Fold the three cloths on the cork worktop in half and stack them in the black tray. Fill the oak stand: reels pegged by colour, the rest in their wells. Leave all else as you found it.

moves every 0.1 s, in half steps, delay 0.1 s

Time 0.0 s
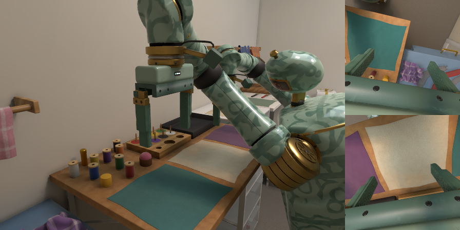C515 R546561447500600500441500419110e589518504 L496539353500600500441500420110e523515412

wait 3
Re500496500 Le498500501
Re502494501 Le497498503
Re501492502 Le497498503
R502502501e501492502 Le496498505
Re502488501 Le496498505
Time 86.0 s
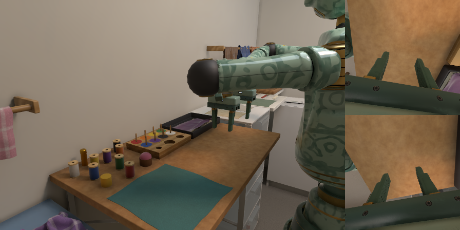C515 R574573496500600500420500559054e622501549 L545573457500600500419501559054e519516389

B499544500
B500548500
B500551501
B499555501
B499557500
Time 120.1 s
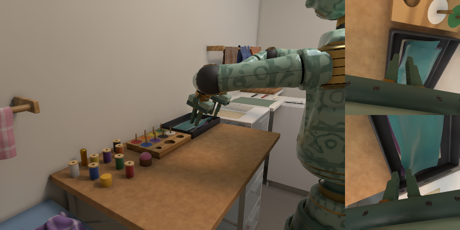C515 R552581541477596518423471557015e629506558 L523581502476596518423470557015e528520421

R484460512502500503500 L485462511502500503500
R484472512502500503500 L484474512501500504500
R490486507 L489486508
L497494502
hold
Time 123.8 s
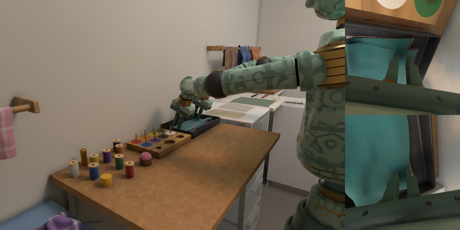C515 R530591554474595519424467556015e614519544 L503590518474594520424467556015e538526438

R499502496 L503502493
R499502496 L503502493
R498502497 L504502495
R498502497 L503502493
R499502496 L503502493
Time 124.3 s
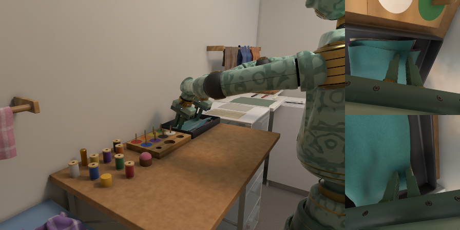C515 R529591553474594520424467556015e614519543 L504591516474594520424467556015e537527436

R499502496 L504502495
hold
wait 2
R500502500 L500500500
R502502503 L500500503
L500500507
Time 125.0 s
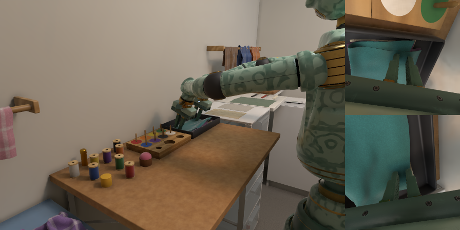C515 R529591553474594520424467556015e613519543 L504591515474594520424467556015e536527435

R504502505 L499500508
R505502506 L500500510
R505502506 L501502509
R505502506 L500502507
R505502506 L500500507
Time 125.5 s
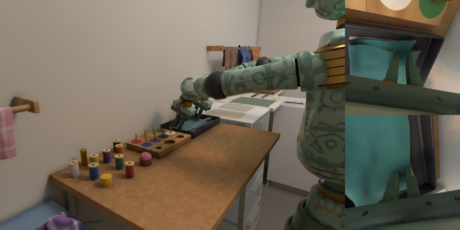C515 R530591554474594519424467556015e614519544 L504592517474594520424467556015e538527438

R504502505 L500500507
R502502503
hold
hold
R501488502 L499488498
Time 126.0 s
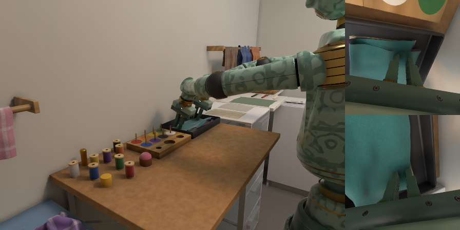C515 R530591555474594519424467556015e615519545 L504592518474594520424467556015e538527439

R504474502 L500474497499500498506
R507460500 L502466496498500497500
R512454496 L504464495496500495505
R516452495 L504468495496500495500
R523456491 L503472493496500495506
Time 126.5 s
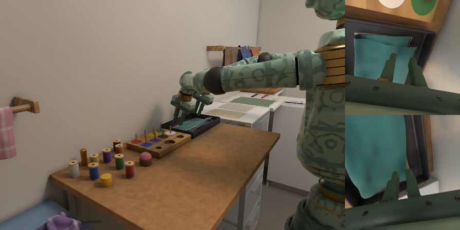C515 R532582555473594520424467556015e617514548 L505585517477596518423471557026e537523439

R531460488 L501478492496500495500
R537462483 L500480490496500495505
R542464479 L501482487496500495500
R547468476 L501484487496500495505
R548476475 L501490487
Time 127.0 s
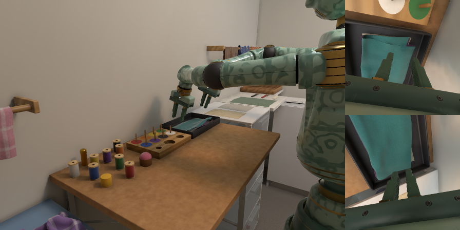C515 R541572550473594520424467556015e624504555 L505579515481597515422476558043e536519438

R545482477 L499494488498500497500
R538486480 L500496490
R527492486 L500496493499500498500
R514496492
hold
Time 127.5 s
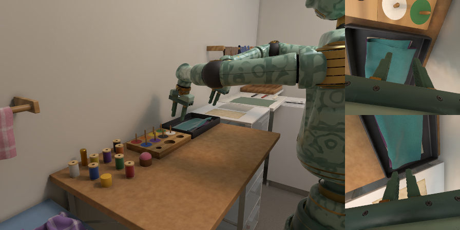C515 R551568545473594520424467556015e632499560 L504578513483598513421479558042e535518436

L502500499
hold
R502498499
L500498500
R500496500e500504503 L500496500e496504501
Re499510506 L502496499e489508498
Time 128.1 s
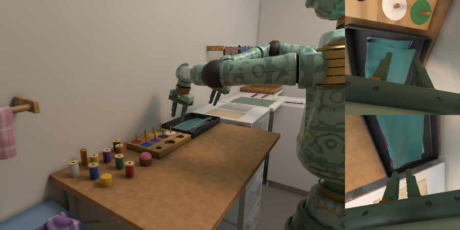C515 R551568545474594520424467556015e632499560 L504578513483598513421479558042e535518436

R502498499e500512507 Le485512496
Re500512507 Le485512496
Re500514507 Le485514496
Re500514507 Le483514497
Re499514508 Le483516497
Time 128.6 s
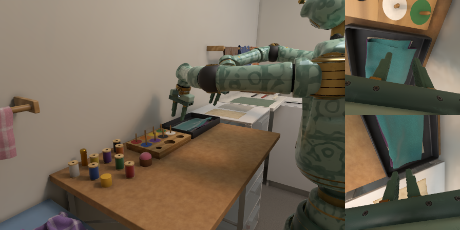C515 R551568545474594520424467556015e632502561 L504577513483598513421479558042e532521435

Re497516507 L502500499e484516499
R500498500e497516507 Le484514499
R502500499e497516507 Le484516499
Re497516507 L499500498e486516501
R500500500 L500500500e491510504
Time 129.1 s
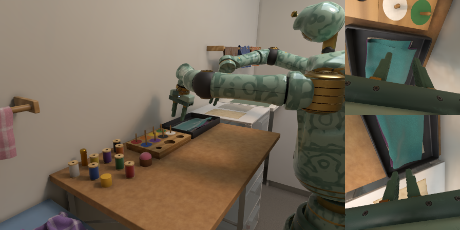C515 R551568545474594520424467556015e632507564 L504578513483598513421479558042e527526434

L502500499
hold
hold
L502502499497500500500
hold
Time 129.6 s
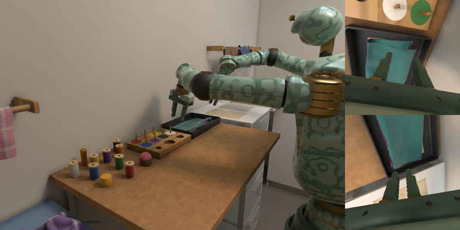C515 R551568545474594520424467556015e632508564 L504578513483598513421479558042e526527434

L500500500500500500500
L502500499500498497500
L502500496498494494503
L501504494495490494500
L501506494493488490500
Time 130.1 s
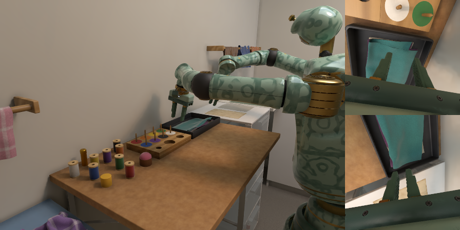C515 R551568545474594520424467556015e632508564 L504578512486598511419482556045e526527435

L501510492493486487500
L501514492493484487500
L503516493492484489500
L504518495492484489500
L505520496493486487500
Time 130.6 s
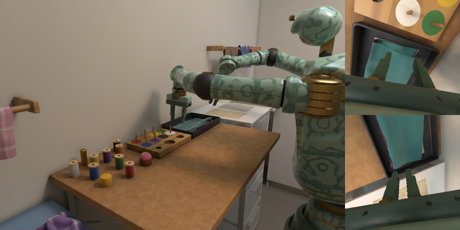C515 R551568545474594520424467556015e632508564 L505582510496600503411495545045e529528439

L502522496493486487500
L500526497496490491500
L502528499
L502524499
L502520499
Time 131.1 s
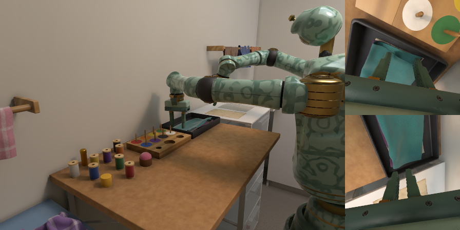C515 R551568545474594520424467556015e632508564 L505589510504600499407505537045e531531444

L500512500
L500504500
hold
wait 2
L502502499
L502504499
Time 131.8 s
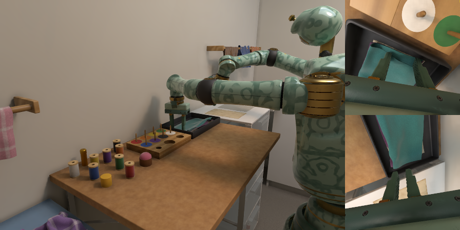C515 R551568545474594520424467556015e632508564 L505591510504600499407504537045e531533444

L502506499
L502506499
L502506499
L502506499
L502506499
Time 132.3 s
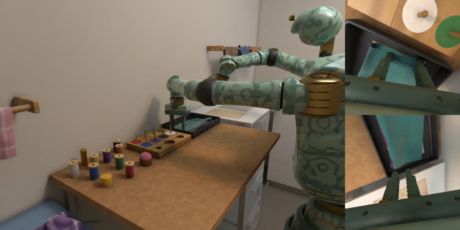C515 R551568545474594520424467556015e632508564 L505593510504600499407504537045e531534444

hold
hold
L502506499
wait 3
L502506499499500498504
L503506498
L503506498498502501505
L505506496498504501500
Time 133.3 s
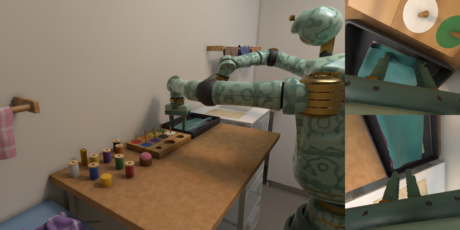C515 R551568545474594520424467556015e632508564 L506593510504600499407505537054e531534444

L505506496500504500504
L505506496
L505506496500504500504
L505506496
L505506496499504498504
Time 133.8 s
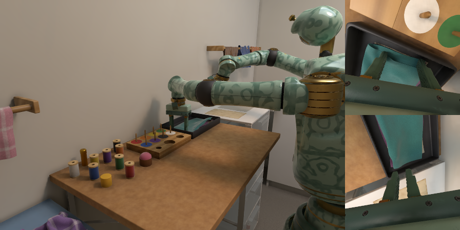C515 R551568545474594520424467556015e632508564 L507593509503600499408504540061e530534442

L506506495499504498500
L506506495500504500504
L505506494
L504508495500504500504
L504506495
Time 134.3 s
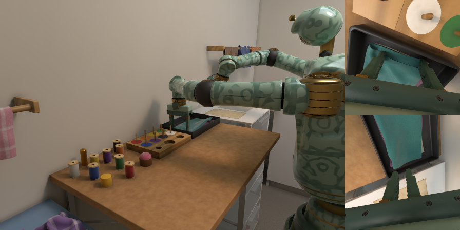C515 R551568545474594520424467556015e632508564 L508593508503600499410504543072e530534441

L504506495498504501500
hold
hold
hold
hold
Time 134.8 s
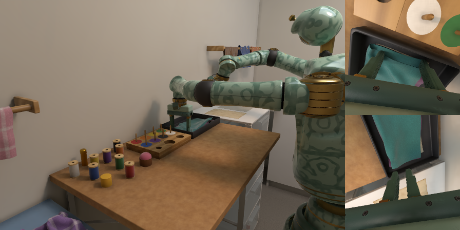C515 R551568545474594520424467556015e632508564 L508593508503600498411503545072e529534440

hold
L502496499
L502482499500500500497
L500468497
L500456497501502502497
L502452496505508506500
L504452495508512511495
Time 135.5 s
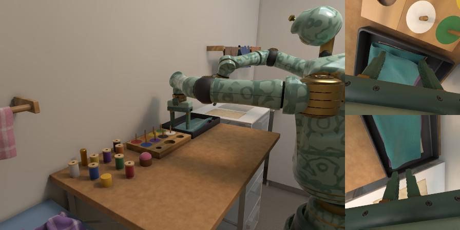C515 R551568545474594520424467556015e632508564 L508587508503600499411503545066e529530439

L505456489508514514500
L505458484508514514496
L509462481508512511500
L509466481507510510500
L508476484504508509500
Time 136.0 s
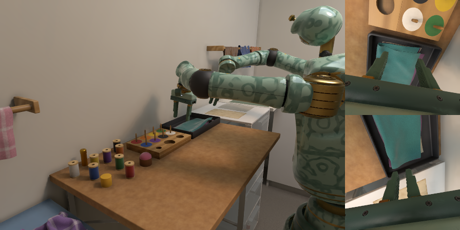C515 R551568545474594520424467556015e632508564 L509575505491599507417488555057e524524429

L507482490504506505500
L504490495501504502500
L500498497500502500497
L502500499
hold
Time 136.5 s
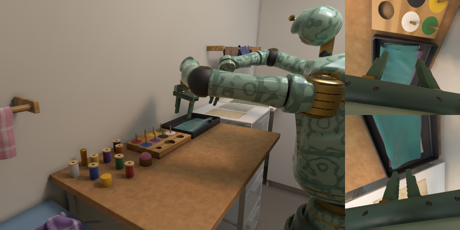C515 R551568545474594520424467556015e632508564 L510571502486599510421483559054e523522424

hold
hold
R514494495499500498503 L498496501500506503500
R530490490498500497507 L498492504499516506497
R546486489498500497500 L497486507499524508500
R555484487498500497504 L497484510498528511500
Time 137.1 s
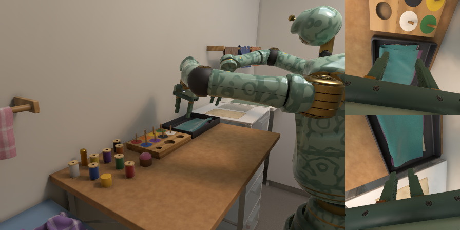C515 R554567544475595519424469556022e634507565 L510570503485598511425482563051e523522425

R558484485495500496500 L495484511499530513500
R555486484495500496504 L495484511499532513496
R552488487496500495500 L497486510499530513500
R551490488496500495504 L497486510499532513500
R548494488495500494500 L494488509497532512500
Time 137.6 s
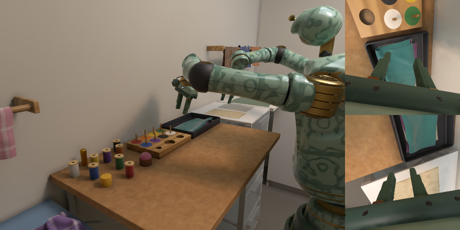C515 R569563541478596516423472557030e644505568 L508566506478596515448475582047e523518425

R543496488 L494490509497530512500
R540498491498500497500 L495492511495528514500
R540500491496500495505 L496492508493528515497
R540500491 L496492508495530516500
R537500490498500497500 L494492509495530516500
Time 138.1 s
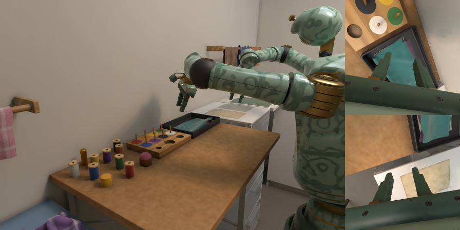C515 R581562538481597513422477558039e652505571 L507564508471594519477474594044e524516426

R536498491498500497500 L493492507493528515500
R537498493498500497505 L496492508493528515500
R537500493499500496500 L496492508493528517500
R534500493499500496503 L496492508495528516500
R530500493498500497500 L496494508493528515500
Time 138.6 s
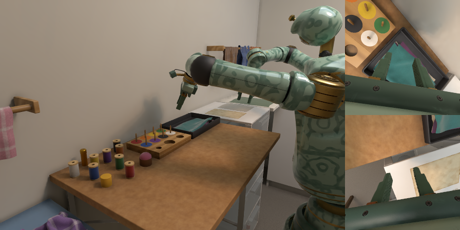C515 R591562536484598512421480558044e659505572 L505562511463590522508479598044e525514426

R530500493 L494494509493528515497
R530500493498500497500 L495494511493530515500
R528498494498500497505 L496494508493530515500
R525498494498500497500 L496494508495528516500
R524500495498500497500 L496496508495528516500
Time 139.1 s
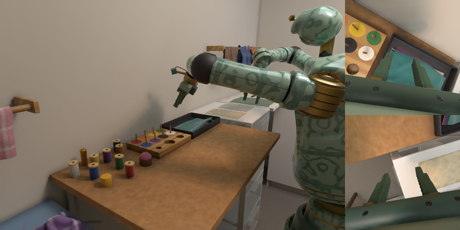C515 R599562535486599510421483559052e665506573 L504561514458586528537489592041e525512426

R520500498 L496496508493526515500
R516498498499500498503 L496496505494522512500
R510498497499500498500 L498498504496516508500
R506500498499500498500 L500498503499512506500
R504500499 L500500500500506503500
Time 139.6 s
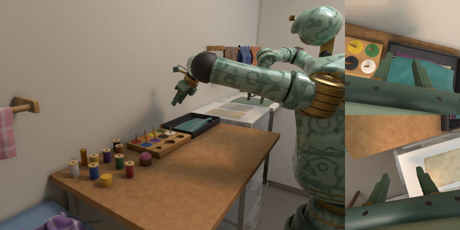C515 R603562534488599508420485559055e668507573 L502560516454582533557499582041e525512425

L500500500
hold
hold
hold
B500507500
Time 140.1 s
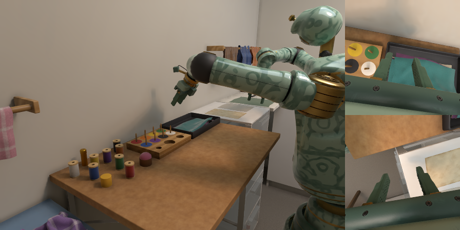C515 R604562534488599508420486559055e669507573 L502560516454582534559500581041e525512425

B500520500
B500533500
B500543500
B500550500
B500554499
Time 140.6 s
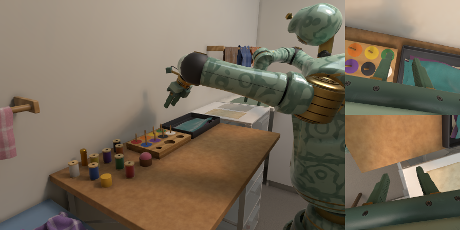C515 R594562521488599508420486559055e661507563 L493560503454582534559500581041e517512414

B500555499
B500551500
B500543500
B500533500
B500520500
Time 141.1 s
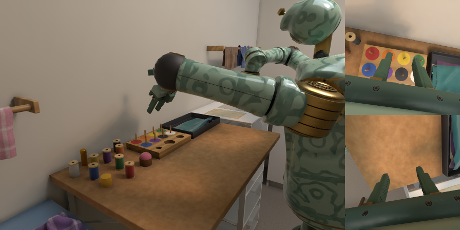C515 R578562499489599508420486559055e645507540 L477560481454582534559500580041e500512392

hold
hold
hold
hold
hold
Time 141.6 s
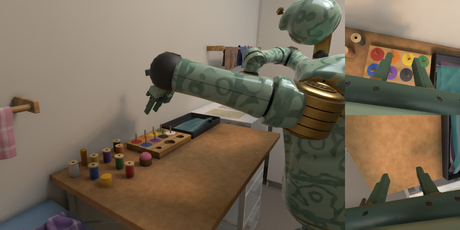C515 R577562497488599508420486559055e642507536 L475560479454582534559500580041e497512388

hold
hold
L485500489
L466502478
L450506469
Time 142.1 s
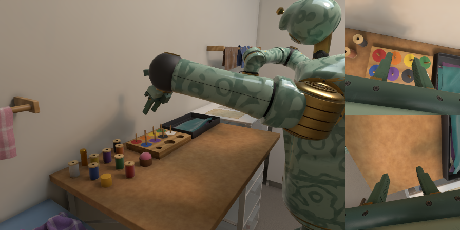C515 R577562497488599508420486559055e642507536 L473560478454582534559500580041e497512387

L443510465
L440514465
L443518465
L445522466
L448524466
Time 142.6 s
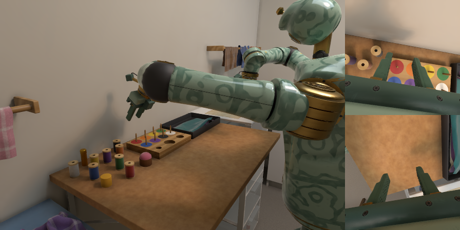C515 R577562497488599508420486559055e642507536 L457565469454582534559500580041e494516379

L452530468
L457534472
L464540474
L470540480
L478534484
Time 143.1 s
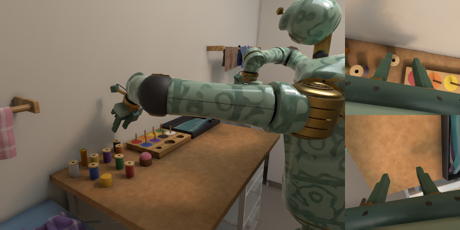C515 R577562497488599508420486559055e642507536 L445574461454582534559500580041e492523374

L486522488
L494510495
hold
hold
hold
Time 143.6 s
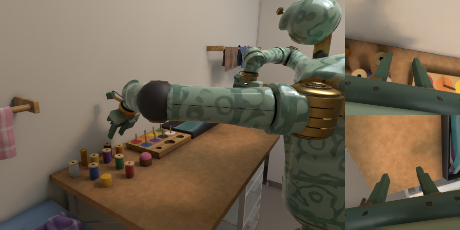C515 R577562497488599508420486559055e642507536 L442579459454582534559500580041e492526373

hold
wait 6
L492498489
L484498477
L476500470
L474500467501500502500
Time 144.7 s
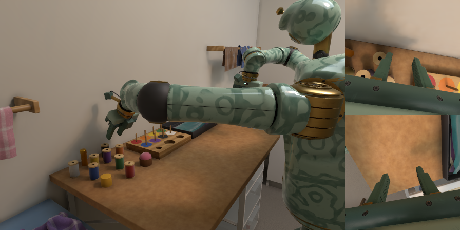C515 R577562497488599508420486559055e642507536 L440579457454582534559500580041e492526371

L475498469
L480498473
L485500479
L489502485
L493508490
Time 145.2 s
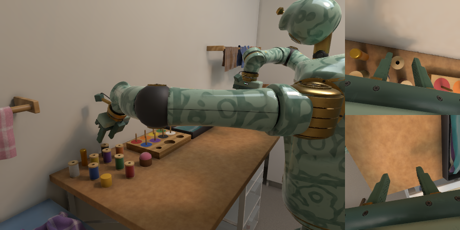C515 R577562497488599508420486559055e642507536 L434579450454582534560500580041e491527366

L498512494
hold
hold
hold
L500506500
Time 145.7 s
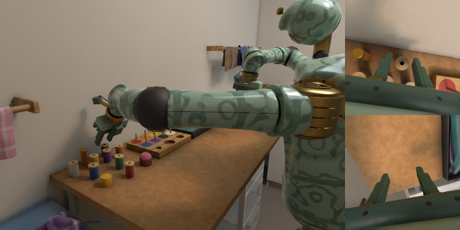C515 R577562497488599508420486559055e642507536 L433581448454582534559500580041e491529365

L500514500
L500520500
L502522499
L502522499
L502520499
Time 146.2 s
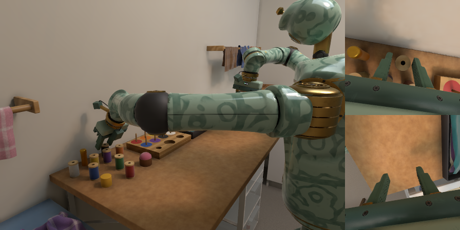C515 R577562497488599508420486559055e642507536 L433586448454582534559500581041e491531365

L500514500
L500510500
hold
hold
L500498497500502500460
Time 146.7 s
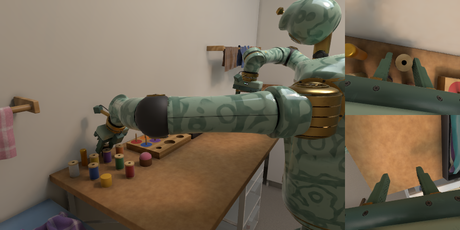C515 R577562497488599508420486559055e642507536 L433589448454582534559500580041e491533366

hold
hold
hold
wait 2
L500482500
L500462500499498498500
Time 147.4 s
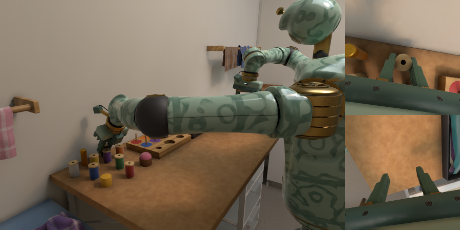C515 R577562497488599508420486559055e642507536 L433589448454582534560500580029e491533365

L502446499
L503434500
L511430505
L521432512e502458506
L532450521
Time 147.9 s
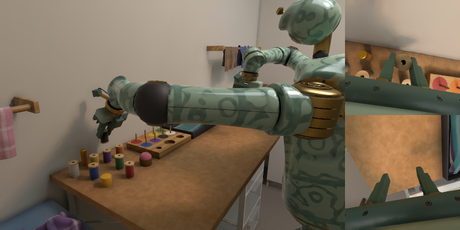C515 R577562497488599508420486559055e642507536 L434573449454582534559500580029e491526365

L542472527
L547488530
L551494532
L555498534
L559500536
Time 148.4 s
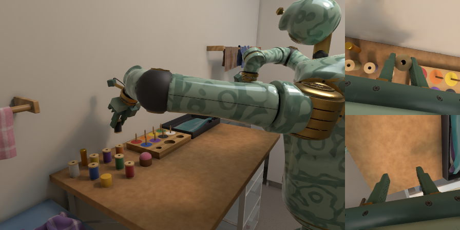C515 R577562497489599508420486559055e642507536 L446567457454582534559500580029e492520368

L563500539
L564500540
L564500540
L565500542
L567498541
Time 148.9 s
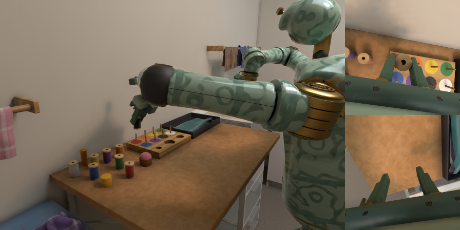C515 R577562497488599508420486559055e642507536 L463567468454582534559500581029e493518376

L564498540
L563500539
L559500536
L551506532
L542514527
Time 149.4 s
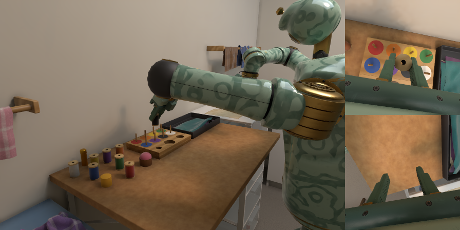C515 R577562497488599508420486559055e642507536 L480567479454582534559500581029e496516387

L531516519
L524512512
L512506506
hold
hold
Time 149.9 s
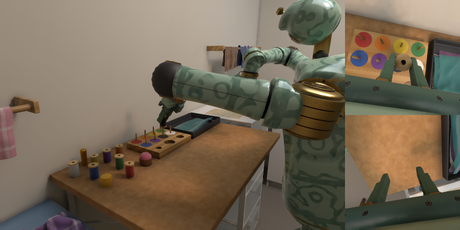C515 R577562497488599508420486559055e642507536 L487571483454582534559500581029e498517393

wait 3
L502502496
L501504494
L502508496e501496502
L502508499
L502508499
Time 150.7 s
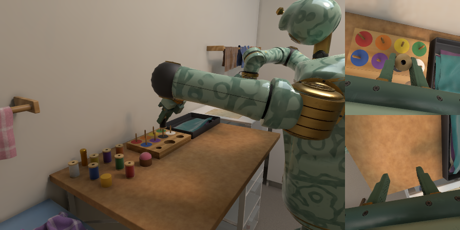C515 R577562497488599508420486559055e642507536 L486572482454582534559500581029e498517393

L502510499
L500510500
L500510500
L502510499
L502510499
